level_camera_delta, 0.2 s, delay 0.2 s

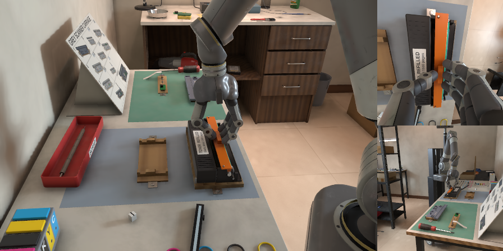R 91 463 752, 12 99 1, 99 -12 9, 10, tips 0 -17 174, 30 14 179, 0 16 179, -30 14 179. Camera 547, 1 51 86, 100 -2 0

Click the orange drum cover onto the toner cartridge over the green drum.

R508464502499500512538t500479501i500521499m500520500r500522500
